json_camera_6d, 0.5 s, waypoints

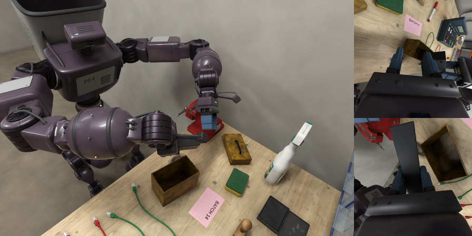R -13 80 618, 20 30 93, 12 94 -32, 34. L 119 31 708, 3 100 -6, -44 -4 -90, 45. Camera 683, 7 -75 -66
{"right": {"position": [-0.013, 0.080, 0.618], "rotation": [0.973, -0.176, -0.149, 0.120, 0.939, -0.323], "gripper": 0.034}, "left": {"position": [0.119, 0.031, 0.708], "rotation": [0.898, -0.055, -0.437, -0.440, -0.045, -0.897], "gripper": 0.045}}

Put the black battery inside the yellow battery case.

{"right": {"position": [-0.012, 0.127, 0.607], "rotation": [0.847, -0.493, 0.197, 0.506, 0.636, -0.582], "gripper": 0.000}, "left": {"position": [0.210, 0.060, 0.777], "rotation": [0.497, 0.040, -0.867, -0.867, -0.005, -0.498], "gripper": 0.036}}
